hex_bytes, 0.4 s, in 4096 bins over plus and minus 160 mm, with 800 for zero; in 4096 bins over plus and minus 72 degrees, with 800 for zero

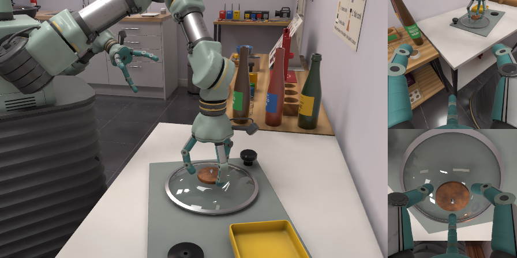R 40 421 697, 0 100 -1, -65 -1 -76, 76, tips 0 -46 147, 40 23 147, -40 23 146. L -205 314 1209, 64 40 -66, -51 -42 -75, 142, tips 0 82 147, 71 -41 147, -71 -41 147. Camera 476, 0 41 91, 100 1 0

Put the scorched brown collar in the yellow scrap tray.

7FF805828800800800756800800800800800800800800800800800800800800800000800800800800800800800800800
